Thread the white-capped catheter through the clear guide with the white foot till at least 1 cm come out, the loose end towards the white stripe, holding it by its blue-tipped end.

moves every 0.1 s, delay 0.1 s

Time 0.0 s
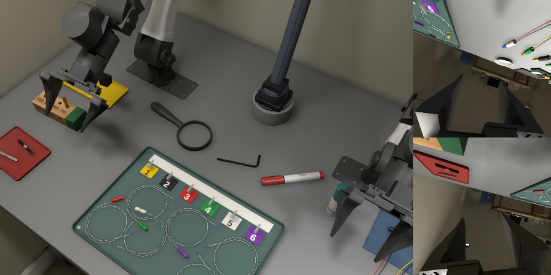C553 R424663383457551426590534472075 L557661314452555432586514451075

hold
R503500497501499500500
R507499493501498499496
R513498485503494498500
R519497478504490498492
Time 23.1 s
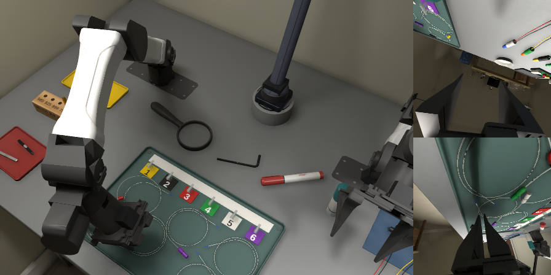C553 R463686326555581482534497594008 L557661314452555432586514451075

hold
hold
hold
R501503502
R501503501499500500500
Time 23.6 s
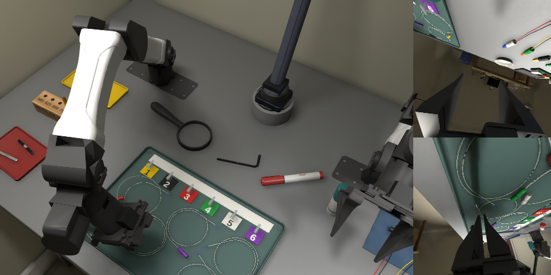C553 R463687327555581482534497594008 L557661314452555432586514451075

R500503500
R499503499
R499504500
R501505501
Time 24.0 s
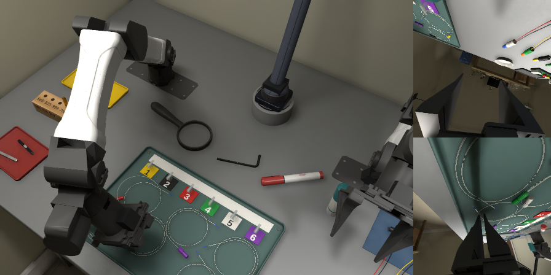C553 R462688327555581481535498594008 L557661314452555432586514451075

R501506502501499499500
hold
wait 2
R500501502501500500500
R500498502
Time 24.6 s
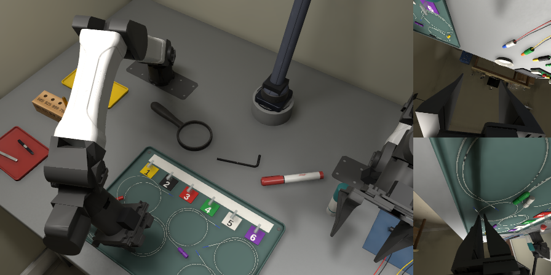C553 R463688326556581481534499594008 L557661314452555432586514451075

R498497501
hold
R499500498
R500504498500500500500
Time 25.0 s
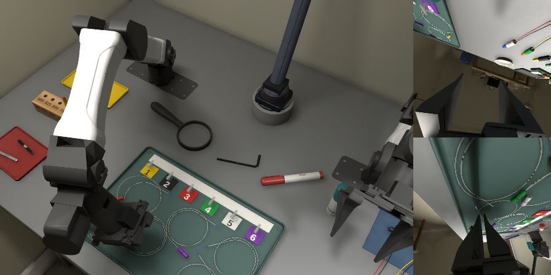C553 R463688327556581482534497594008 L557661314452555432586514451075

R500506499
R498506499
R499506500
R499507501
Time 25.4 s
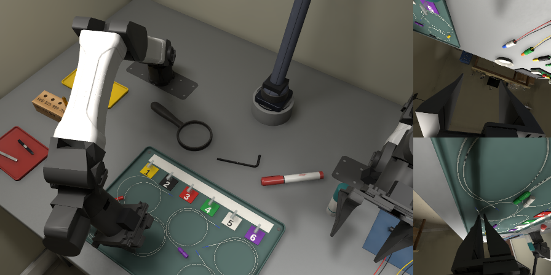C553 R463688326556581481534498594008 L557661314452555432586514451075

hold
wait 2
R500501501
R500496500501500500500
R500498500
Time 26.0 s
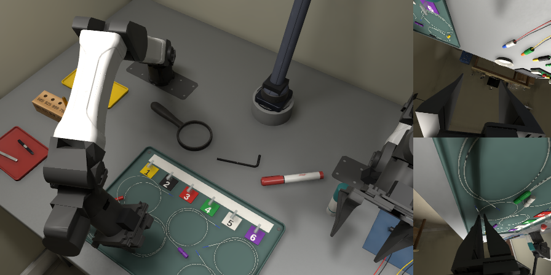C553 R463688326556581482534498594008 L557661314452555432586514451075

R502503500502500500500
R503506499
R503505497500500500500
R503505499
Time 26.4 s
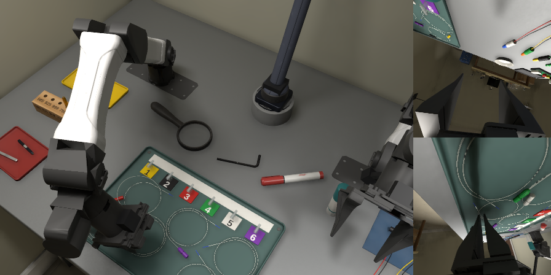C553 R464688326556581483534497594008 L557661314452555432586514451075

R502506501500500500500
R501506503
R501506503502500500500
R503507503
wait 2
R502507502
R502508502502500500497
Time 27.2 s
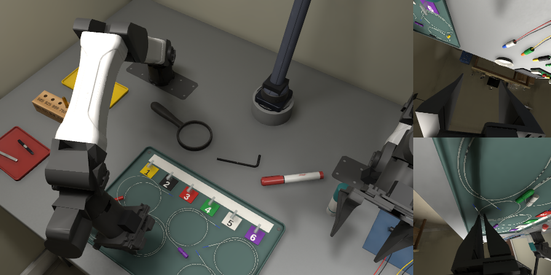C553 R464689325556581481534498594008 L557661314452555432586514451075

hold
R501508501
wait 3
R501502500
R501496500500500501500
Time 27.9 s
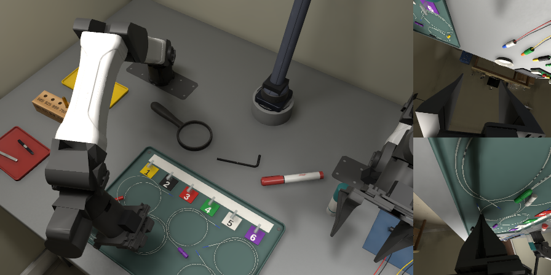C553 R464689326556581482534497594001 L557661314452555432586514451075

R500489502500501501500
R498481503500503500500
R499471505499507500500
R501463506498510500500
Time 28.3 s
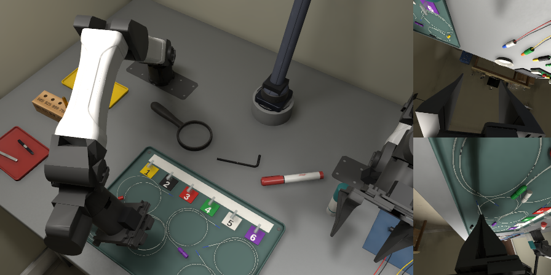C553 R463686327555581482536496593001 L557661313452555432586514451075

R503457511498514499500
R503455516498517499500
R504458520499519499500
R504461520499519499500
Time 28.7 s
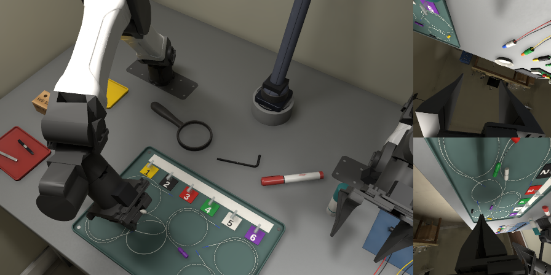C553 R465670330552580470551498586001 L557661314452555432586514451075

R504464520499519498500
R504465521500519498500
R504465522500519499500
R504464520499519499500
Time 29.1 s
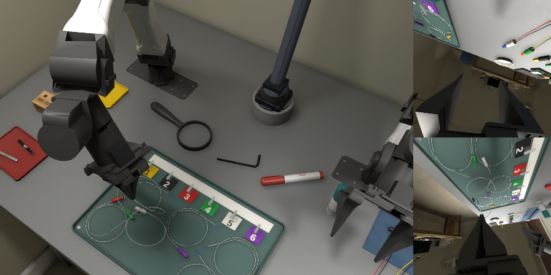C553 R466656338545579457572497570001 L557661314452555432586514451075

R503462520499519499500
R502460519499519499500
R501461517499517499500
R501463514499514499500
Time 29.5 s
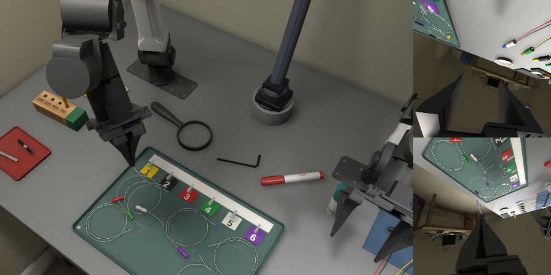C553 R467641346533578446587497549001 L557661314452555432586514451075

R501469509500510499500
R501476505500507499500
R500484503500505500500
R500489501
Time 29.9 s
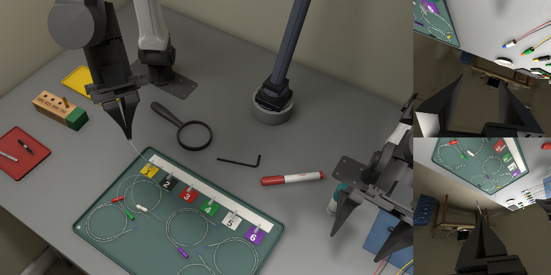C553 R468629349526577441593496535001 L557661314452555432586514451075

R500494500
hold
hold
hold
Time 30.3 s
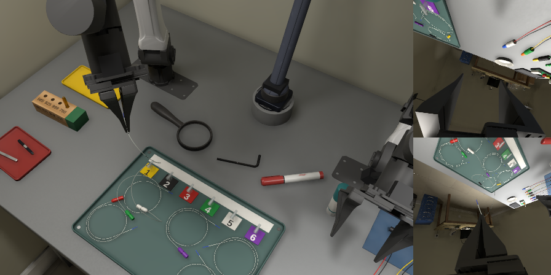C553 R467626350524577441594496533001 L557661314452555432586514451075

hold
hold
hold
hold
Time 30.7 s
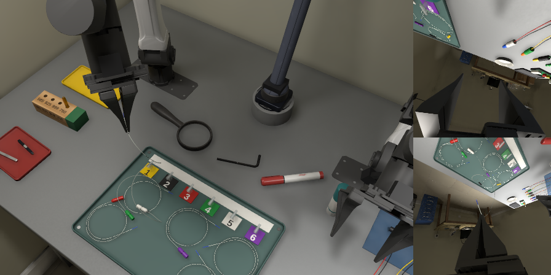C553 R467626350524577441594496533001 L557661314452555432586514451075

hold
hold
hold
hold
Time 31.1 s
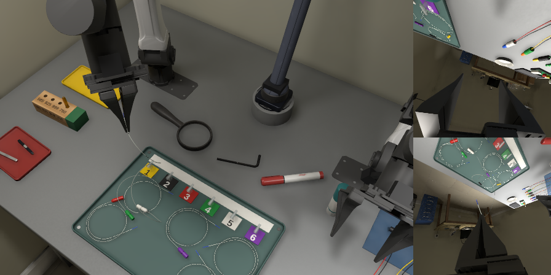C553 R467626350524577441594496533001 L557661314452555432586514451075

hold
hold
hold
hold
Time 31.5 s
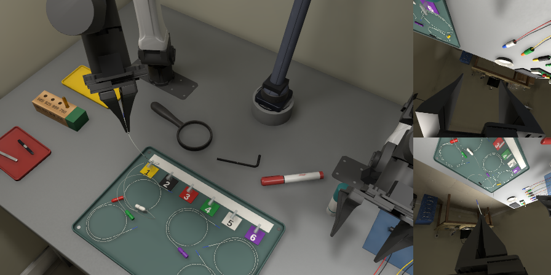C553 R467626350524577441594496533001 L557661314452555432586514451075

hold
hold
hold
hold
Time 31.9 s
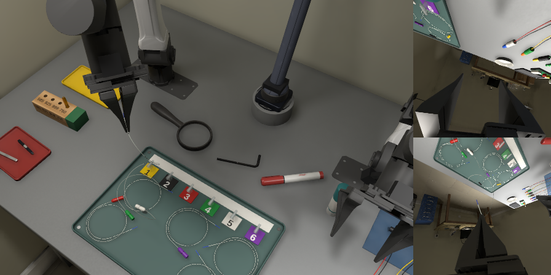C553 R467626350524577441594496533001 L557661314452555432586514451075

hold
hold
hold
hold
hold
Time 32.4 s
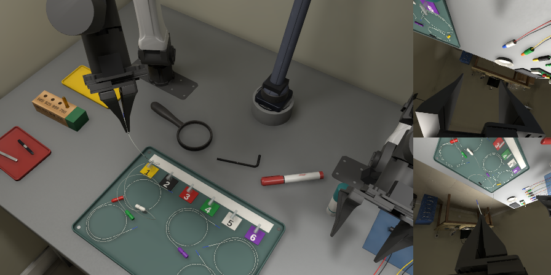C553 R467626350524577441594496533001 L557661314452555432586514451075

R499498500500501499500
R499493500499501499500
R499484501497502499500
R498474502494503498500
R498465501490505497500
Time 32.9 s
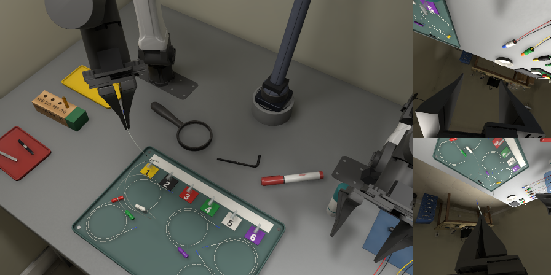C553 R467623350524575439595496532001 L557661313452555432586514451075

R499458500487506497500
R499451500485507497500
R498448500483508497500
R498453499486507497500
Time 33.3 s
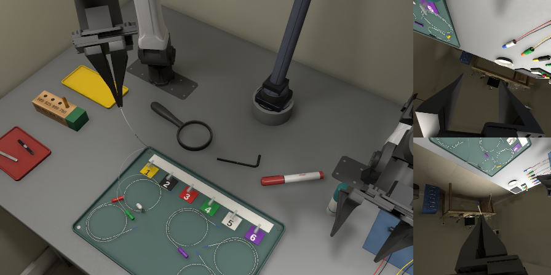C553 R467609350522564427597496526001 L557661314452555432586514451075

R499460499490506497500
R499466499494504498500
R498472500
R499482500
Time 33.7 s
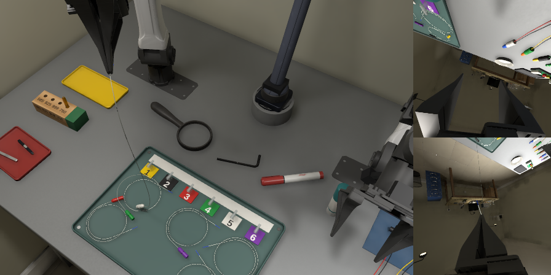C553 R466593349518552416598496519001 L557661314452555432586514451075

R499491500
hold
hold
R500500500
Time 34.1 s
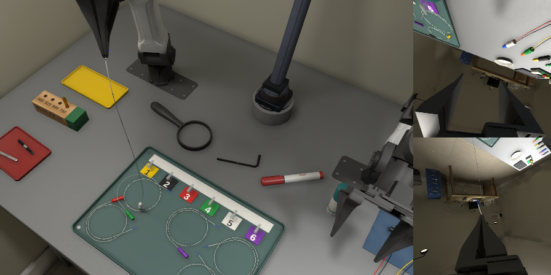C553 R466587349518551416598496519001 L557661314452555432586514451075

hold
hold
hold
hold
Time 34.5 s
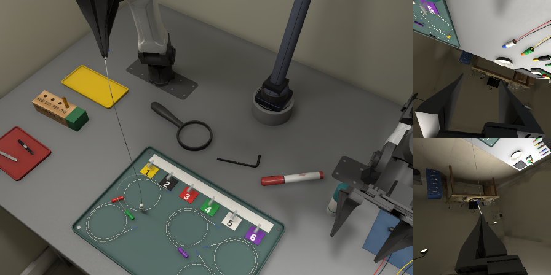C553 R466587349518551416598496519001 L557661314452555432586514451075

hold
hold
hold
hold
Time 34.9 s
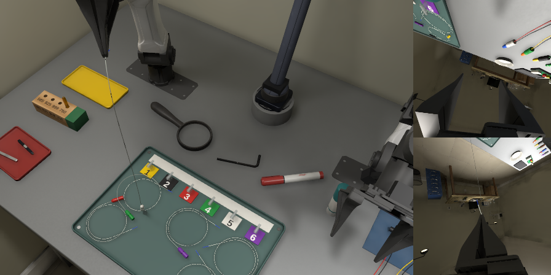C553 R466587349518551416598496519001 L557661314452555432586514451075

hold
hold
hold
hold
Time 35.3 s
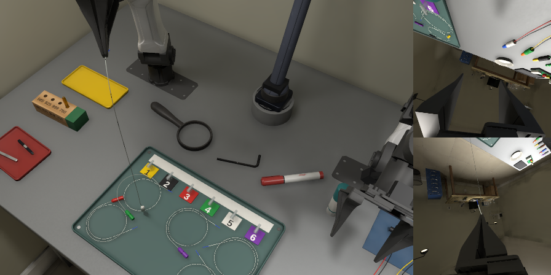C553 R466587349518551416598496519001 L557661314452555432586514451075

hold
hold
hold
hold
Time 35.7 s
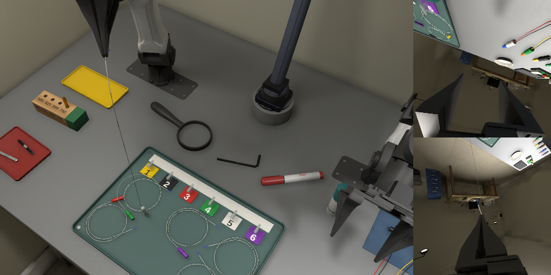C553 R466587349518551416598496519001 L557661314452555432586514451075

hold
hold
hold
hold
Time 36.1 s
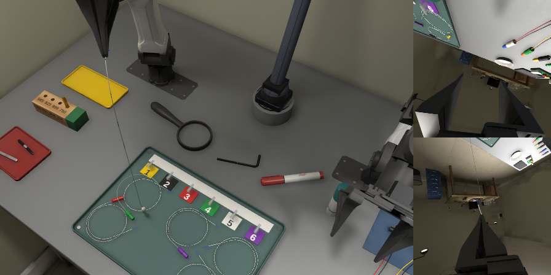C553 R466587349518551416598496519001 L557661314452555432586514451075

hold
hold
R505496501497500499500
R512491502493500499500
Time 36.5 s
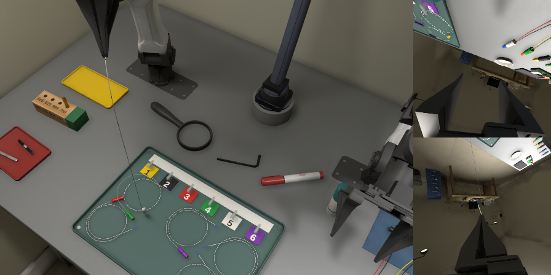C553 R466587349518551416598496519001 L557661314452555432586514451075

R522486502490500498500
R530483500487500498500
R539482497485500498500
R545484495485500498500
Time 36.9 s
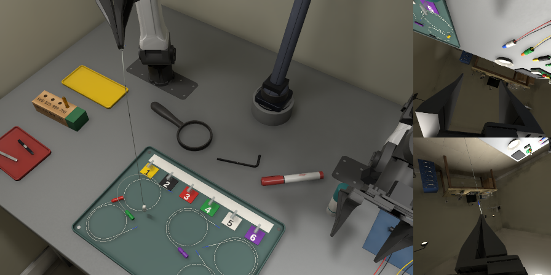C553 R474582349519540410598496519001 L557661314452555432586514451075

R550488495486500497500
R551494497488500498500
R553499497492500499500
R554500495
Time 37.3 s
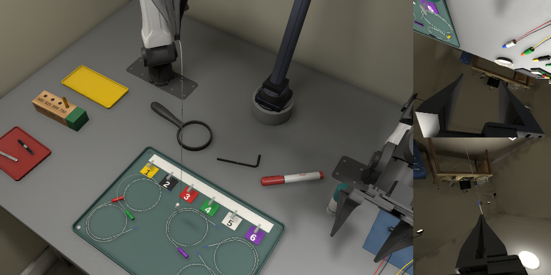C553 R493578347520522405598497520001 L557661314452555432586514451075

R554500495
R552499495
R551499495
R548500494500500500500
